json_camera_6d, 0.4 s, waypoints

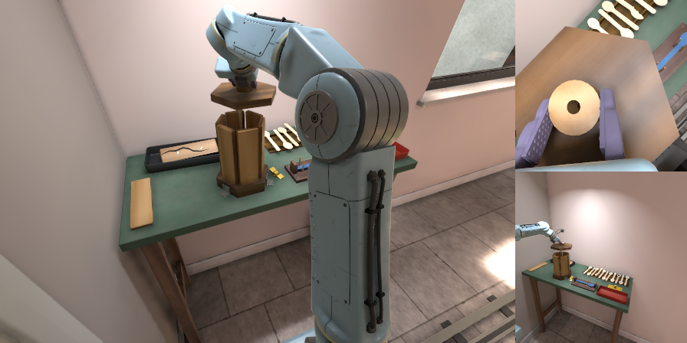R -15 -246 660, 19 15 97, 96 17 -21, 46. Base. Head -21 38. Camera 1593, 0 -79 -61
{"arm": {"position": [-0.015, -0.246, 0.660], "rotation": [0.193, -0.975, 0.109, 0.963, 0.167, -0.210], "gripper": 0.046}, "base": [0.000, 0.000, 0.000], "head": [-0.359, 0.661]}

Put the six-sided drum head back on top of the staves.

{"arm": {"position": [-0.030, -0.231, 0.663], "rotation": [0.183, -0.977, 0.105, 0.967, 0.160, -0.200], "gripper": 0.037}, "base": [0.000, 0.000, 0.000], "head": [-0.357, 0.661]}
